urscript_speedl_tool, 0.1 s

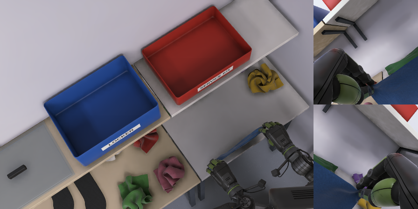R 270 1779 579, -36 74 57, -40 -67 62, 0, tips 13 42 125, 23 51 126, 2 50 126, -13 47 122, -28 49 109. L 69 1779 445, -37 74 56, 40 67 -62, 0, tips 14 -39 125, 21 -51 126, 4 -49 125, -13 -47 122, -27 -49 109. Base. Camera 1932, -9 92 37, 100 10 0

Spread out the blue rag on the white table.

speedl(in_tool([0.000, -0.142, -0.002, 0.00, 0.00, 0.00]), a=5) # right
rq_move(254) # right
set_thumb([0.000, 0.000, 0.000]) # right
set_index([0.000, 0.000, 0.000]) # right
set_middle([0.000, 0.000, 0.000]) # right
set_ring([0.000, 0.000, 0.000]) # right
set_little([0.000, 0.000, 0.000]) # right
speedl(in_tool([-0.012, 0.144, 0.001, 0.00, 0.00, 0.00]), a=5) # left
rq_move(255) # left
set_thumb([0.000, 0.000, 0.000]) # left
set_index([0.000, 0.000, 0.000]) # left
set_middle([0.000, 0.000, 0.000]) # left
set_ring([0.000, 0.000, 0.000]) # left
set_little([0.000, 0.000, 0.000]) # left
set_base([0.000, 0.000, 0.00])
